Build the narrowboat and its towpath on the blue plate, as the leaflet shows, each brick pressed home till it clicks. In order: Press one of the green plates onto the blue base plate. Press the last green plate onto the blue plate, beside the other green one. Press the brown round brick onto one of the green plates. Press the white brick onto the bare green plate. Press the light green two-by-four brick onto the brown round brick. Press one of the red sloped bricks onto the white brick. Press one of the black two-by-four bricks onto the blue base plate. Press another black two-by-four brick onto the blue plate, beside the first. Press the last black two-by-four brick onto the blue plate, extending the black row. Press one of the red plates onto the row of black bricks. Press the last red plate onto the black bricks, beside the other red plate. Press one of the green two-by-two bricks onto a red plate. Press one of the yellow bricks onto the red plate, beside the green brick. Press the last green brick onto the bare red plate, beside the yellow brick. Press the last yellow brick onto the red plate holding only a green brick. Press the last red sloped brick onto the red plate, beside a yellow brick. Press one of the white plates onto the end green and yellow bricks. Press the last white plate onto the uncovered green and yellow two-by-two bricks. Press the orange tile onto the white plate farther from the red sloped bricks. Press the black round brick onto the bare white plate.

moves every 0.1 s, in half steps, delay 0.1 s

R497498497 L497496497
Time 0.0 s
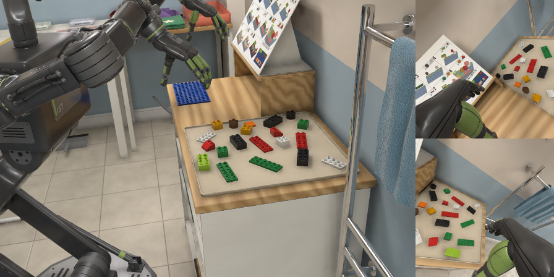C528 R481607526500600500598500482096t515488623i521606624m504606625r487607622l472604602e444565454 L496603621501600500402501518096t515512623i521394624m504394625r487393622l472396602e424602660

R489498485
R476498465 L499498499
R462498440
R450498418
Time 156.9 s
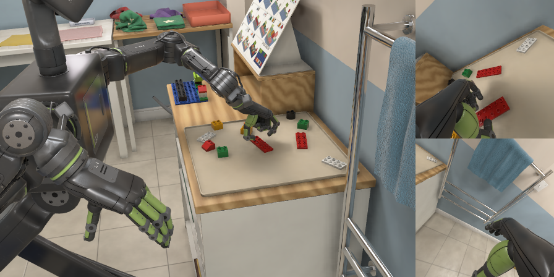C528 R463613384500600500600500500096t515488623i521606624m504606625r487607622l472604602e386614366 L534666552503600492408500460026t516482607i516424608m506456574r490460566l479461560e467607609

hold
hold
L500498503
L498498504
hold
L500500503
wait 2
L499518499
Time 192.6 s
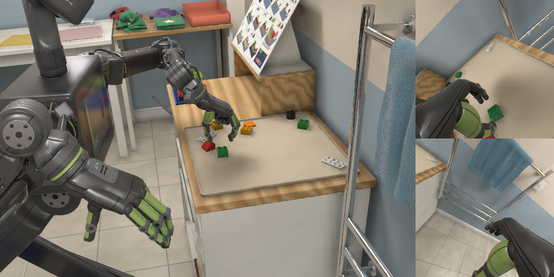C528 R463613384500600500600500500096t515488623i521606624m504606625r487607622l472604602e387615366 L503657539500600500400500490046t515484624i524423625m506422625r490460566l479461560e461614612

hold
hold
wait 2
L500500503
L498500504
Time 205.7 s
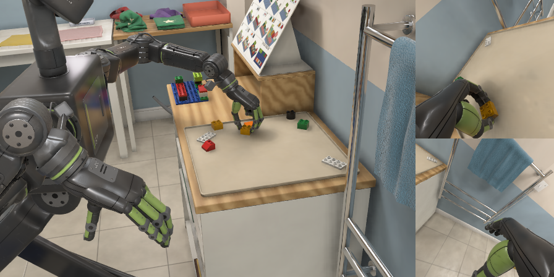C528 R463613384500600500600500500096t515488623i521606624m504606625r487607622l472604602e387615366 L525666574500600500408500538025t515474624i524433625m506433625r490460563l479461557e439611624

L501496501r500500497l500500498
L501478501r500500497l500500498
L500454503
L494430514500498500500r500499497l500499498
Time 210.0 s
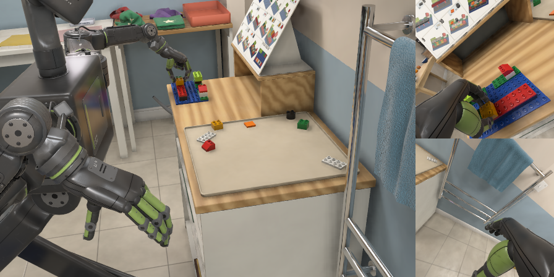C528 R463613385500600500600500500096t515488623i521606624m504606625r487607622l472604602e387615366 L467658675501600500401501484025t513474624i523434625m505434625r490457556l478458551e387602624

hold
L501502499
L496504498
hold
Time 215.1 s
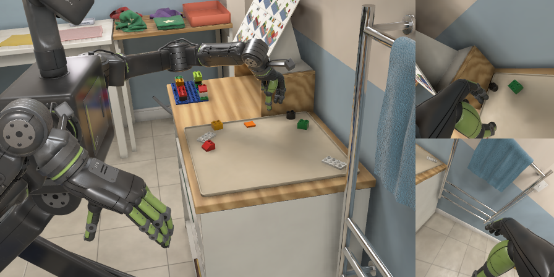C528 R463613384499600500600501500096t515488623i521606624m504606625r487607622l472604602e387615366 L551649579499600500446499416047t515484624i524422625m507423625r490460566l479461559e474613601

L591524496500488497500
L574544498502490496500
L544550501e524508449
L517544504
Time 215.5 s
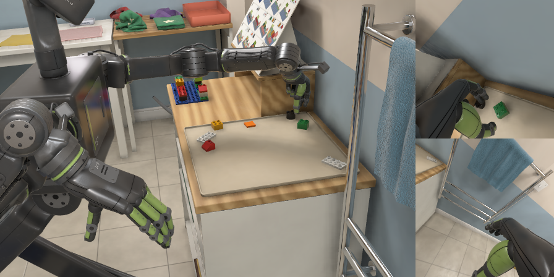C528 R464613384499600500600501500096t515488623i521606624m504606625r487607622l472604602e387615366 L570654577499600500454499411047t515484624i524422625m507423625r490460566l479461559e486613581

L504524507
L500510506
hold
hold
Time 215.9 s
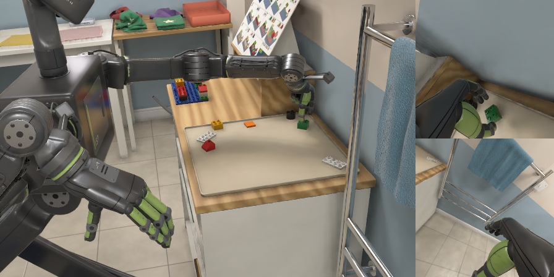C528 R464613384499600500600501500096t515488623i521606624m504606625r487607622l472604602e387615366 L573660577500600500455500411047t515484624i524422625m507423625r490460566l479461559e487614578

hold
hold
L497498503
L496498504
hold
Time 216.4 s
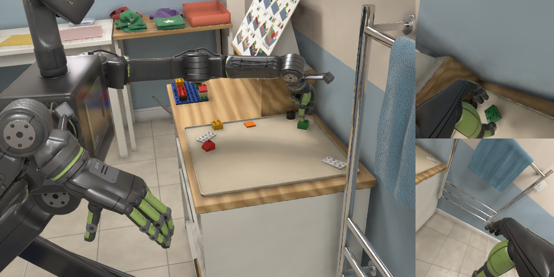C528 R464613384499600500600501500096t515488623i521606624m504606625r487607622l472604602e387615366 L573660577500600500455500411047t515484624i524422625m507423625r490460566l479461559e487614579

hold
hold
L499518501499498501500t500495500i500504500m500505500
L497534500
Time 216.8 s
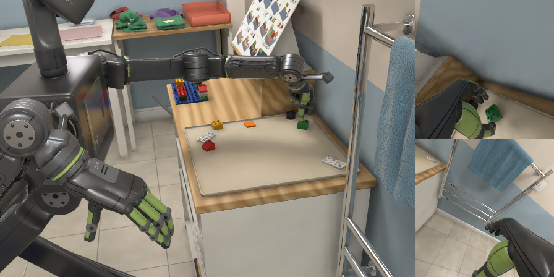C528 R464613384499600500600501500096t515488623i521606624m504606625r487607622l472604602e387615366 L572661578500600500455500411046t515484624i524422625m507423625r490460566l479461559e487615579

L497532500500498500500t500495500i500504500m500505500
L499516501t500496500i500504500m500505500
L499506501t500497500i500504500m500505500
Lt500497500i500504500m500505500
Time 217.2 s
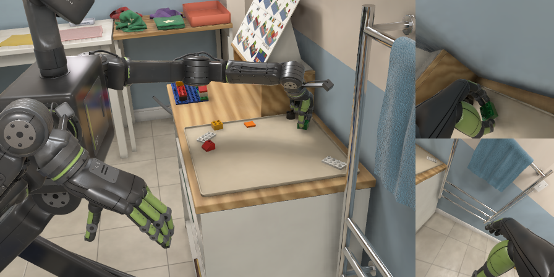C528 R464613384499600500600501500096t515488623i521606624m504606625r487607622l472604602e387615366 L572666577500600500456500410034t515478624i524428625m507430625r490460566l479461559e487617578

Lt500496500i500504500m500505500
L499498501t500499500i500504500m500500499
Lt500501500i500504500m500500499
Lt501492498i500502499m500505498
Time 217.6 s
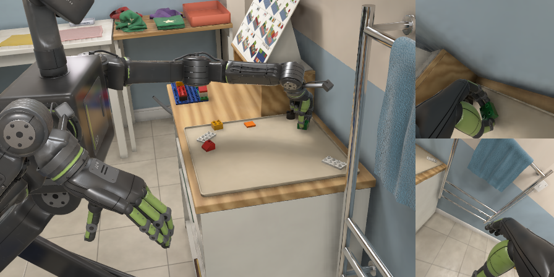C528 R464613384499600500600501500096t515488623i521606624m504606625r487607622l472604602e387615366 L572666577500600500456500410030t515477624i524432625m507432625r490460566l479461559e487617578

Lt502474493i499509497m499513496r500499498l500499498
Lt504461484i498516494m499519492r500500497l501500497
L499494501t505459481i497519493m499521490r500500497l501499497
L499474501i497520493m499522490r500500497l501499498
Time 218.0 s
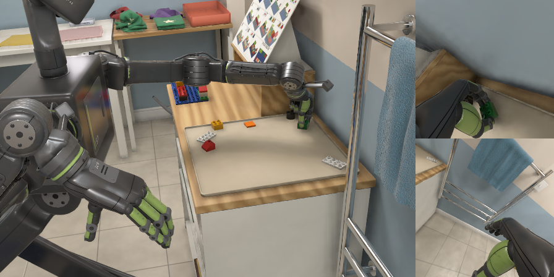C528 R464613384499600500600501500096t515488623i521606624m504606625r487607622l472604602e387615366 L572666577500600500456500410025t515474624i524433625m507434625r490460564l479461557e487617578

L497448503t504460482r500500497l500500498
L481426503500504500500r500500497l500500498
L459420505500510500500r500500497l500500498
L429440508499512501500e459480583
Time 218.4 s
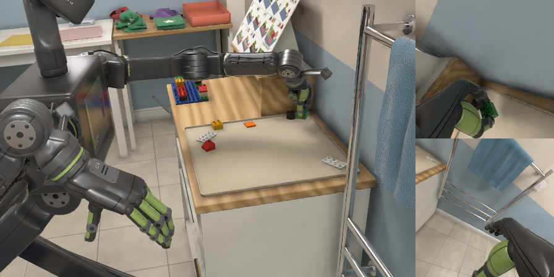C528 R464613384499600500600501500096t515488623i521606624m504606625r487607622l472604602e387615366 L568653578500600500453501412025t515474624i523433625m508434625r490460560l479460554e485613585

L402468511499514501500r500499497l500499498
L388488513500518503500
L387496516500520503500
L389502520499520501500r499499499l500499499
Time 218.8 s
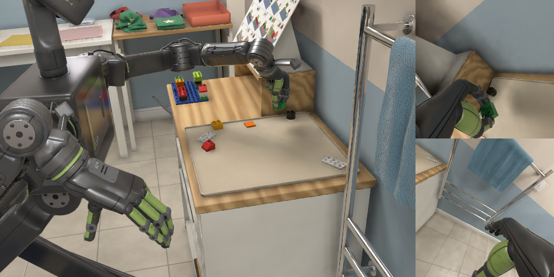C528 R463613384499600500600501500096t515488623i521606624m504606625r487607622l472604602e387615366 L546648580501600501442501418025t515474624i523433625m508434625r491459557l479459552e471613605

L391502529497522503500
L395500539498522504500
L400500548500524503500r500498499
L404502558499524501500
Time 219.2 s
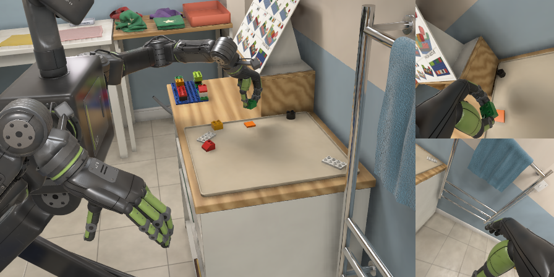C528 R463613384499600500600501500096t515488623i521606624m504606625r487607622l472604602e387615366 L527648586500600501431501427025t515474624i523433625m508434625r490458556l478458551e455613617

L409500566499524501500
L416500574499526501500
L424500580499526501500
L434500587499524501500
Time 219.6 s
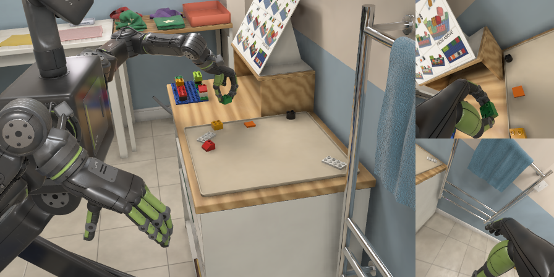C528 R463613385500600500600500500096t515488623i521606624m504606625r487607622l472604602e387615366 L508648601501600501419501442025t515474624i523433625m508434625r490457556l478458551e427606628

L440498592499524501500e379456494
L446498595500524500500e387466486
L447500597499524499500
L447500597499524499500
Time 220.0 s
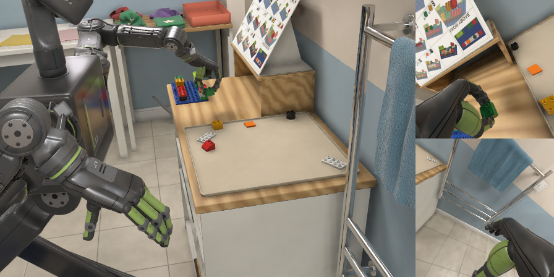C528 R463613385500600500600500500096t515488623i521606624m504606625r487607622l472604602e387615366 L494648621500600501409501458025t515474624i523433625m508434625r490457556l478458551e400597627

L447498597500522500500
L447498597501520499500
L447500594501520499500e460504485
L447500594501518499500e473518492
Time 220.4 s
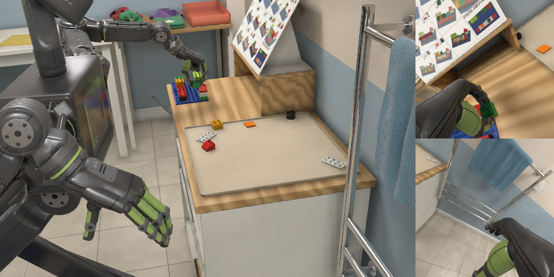C528 R463613385500600500600500500096t515488623i521606624m504606625r487607622l472604602e387615366 L482648641501600501404501472025t515474624i523433625m508434625r490457556l478458551e386592623

L447502594501518501500
L449512590501516501500
L455522579501512501500t505460481m497523489
L471532554
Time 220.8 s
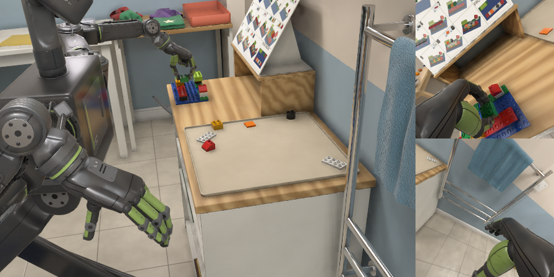C528 R463613385500600500600500500096t515488623i521606624m504606625r487607622l472604602e387615366 L470651663501600501401501485025t515474624i523433625m507434625r490457556l478458551e382597622

L486536526
L497524508
hold
hold
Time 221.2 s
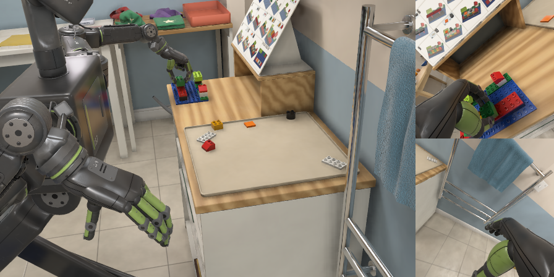C528 R463613385500600500600500500096t515488623i521606624m504606625r487607622l472604602e387615366 L468656667501600501401501485025t516474624i523433625m506434625r490457556l478458551e383599622

L501498499500502500500
L501498499
hold
hold
hold
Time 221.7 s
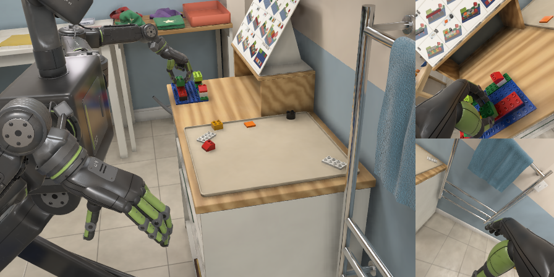C528 R463613385500600500600500500096t515488623i521606624m504606625r487607622l472604602e387615366 L468656667501600501401501486025t516474624i523433625m506434625r490457556l478458551e383599622

L503498497t503460482i499519494
L504498496
hold
hold
hold
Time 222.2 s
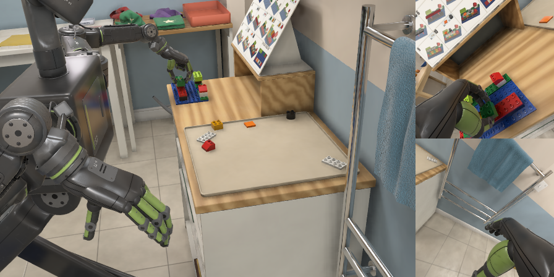C528 R463613385500600500600500500096t515488623i521606624m504606625r487607622l472604602e387615366 L468656666501600501401501486025t515474624i524433625m506434625r490457556l478458551e383599622

L499504501503500500500
L496510504503502500500
L500512506
L504510504
L507506502
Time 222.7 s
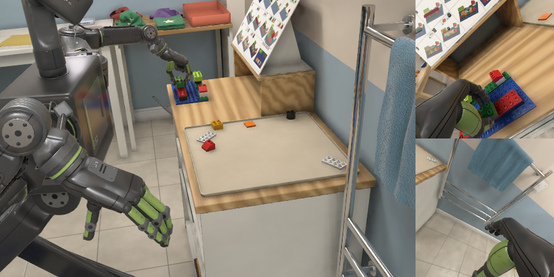C528 R463613385500600500600500500096t515488623i521606624m504606625r487607622l472604602e387615366 L468658667501600502401501487025t515474624i524433625m506434625r490457556l478458551e383600622

hold
L501502499
L496502498
L496502501
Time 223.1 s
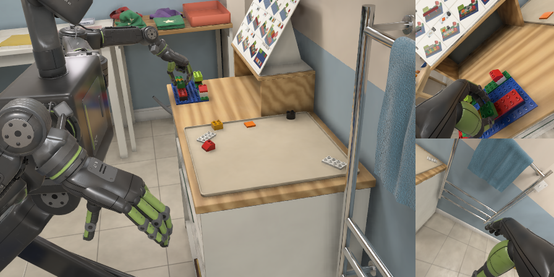C528 R463613385500600500600500500096t515488623i521606624m504606625r487607622l472604602e387615366 L468658668501600502401501487025t515474624i524433625m506434625r490457556l478458551e384600623

L499504501
L504504502
L507504502
L504510502
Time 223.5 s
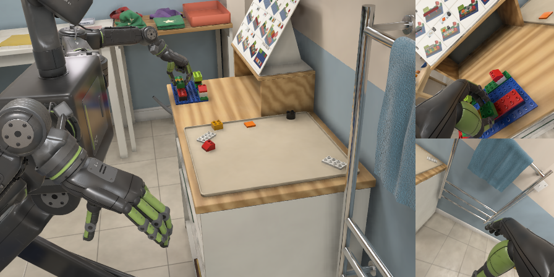C528 R463613384500600500600500500096t515488623i521606624m504606625r487607622l472604602e387615366 L468658668501600502401502487025t515474624i524434625m506434625r490457556l478458551e384600622

L500516500
L499520499
L500522500
L500522500
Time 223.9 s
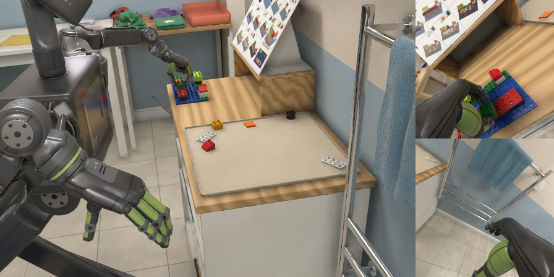C528 R463613384500600500600500500096t515488623i521606624m504606625r487607622l472604602e387615366 L468659668502600503401502487025t515474624i524434625m506434625r490457556l478458551e384600623

L500520500t505460481i497519493m499521491
L500510500
L500502500
L500500500
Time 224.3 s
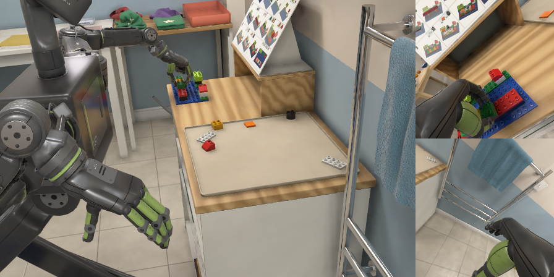C528 R463613384500600500600500500096t515488623i521606624m504606625r487607622l472604602e387615366 L468659668502600503401502487025t515474624i524434625m506434625r490457556l478458551e384600623

L500502500500500500500
hold
hold
L500500500t503469488i498515495m499517493
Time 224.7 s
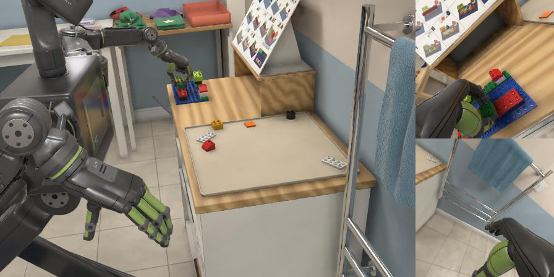C528 R463613385500600500600500500096t515488623i521606624m504606625r487607622l472604602e387615366 L468659668501600503401502487025t515474624i524434625m506434625r490457556l478458551e384600623

L500498500t501489497i499505499m500506498
Lt500501500i500499500m500499500
L500492500t500503500i500497500m500497500
L503472497t500504500i500495500m500495500
L506452489t500510500i500488500m500489500r500502504l500502504
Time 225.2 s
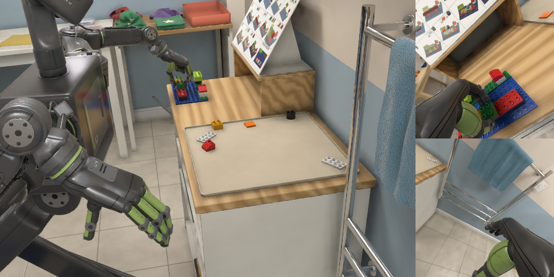C528 R463613385500600500600500500096t515488623i521606624m504606625r487607622l472604602e387615366 L468657668501600502401502487032t515477624i524430625m506430625r490457556l478458551e383600622

L519452458500498500500t500508500i500492500m500492500r500501503l500501503
L530462426t500504500i500497500r500502506l501502506
L540476407499496501500r500501504l501501504
L542490400499494501500t500499500r500500504l501501504e496480496
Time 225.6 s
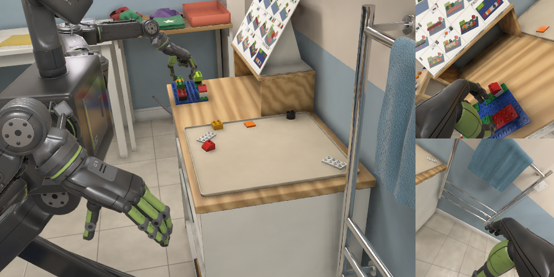C528 R463613385500600499600500500096t515488623i521606624m504606625r487607622l472604602e387615366 L472649657501600503401502486047t515485624i524423625m506422625r490459561l479461556e381596621

L543498399499492501500r500500502e501484499
L542498400497492500500r500500502l500500502
L543498399497492500500
L543500399499492501500r500500502
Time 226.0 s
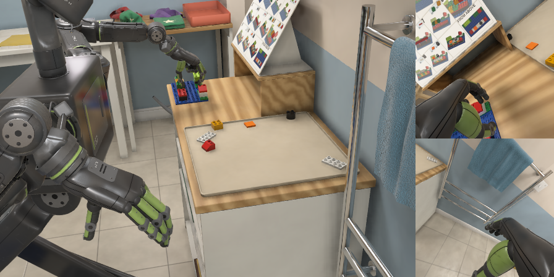C528 R463613385500600500600500500096t515488623i521606624m504606625r487607622l472604602e387615366 L482649633501600502402501480046t515484624i524423625m506422625r490459565l479461559e383591621

L543500399499492501500r500501501
L542500400497492500500e549516518
L542500400497492500500e557526521
L543500399499492501500e573532523
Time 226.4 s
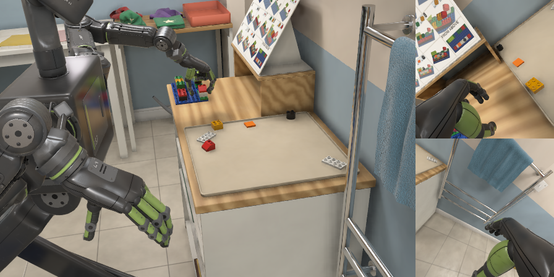C528 R463613385500600500600500500096t515488623i521606624m504606625r487607622l472604602e387615366 L490649614500600501403501475046t515484624i524423625m506422625r490460566l479461560e390592624

L543502399499494501500
L541508403500494500500
L535530414500494500500
L529550431499496501500
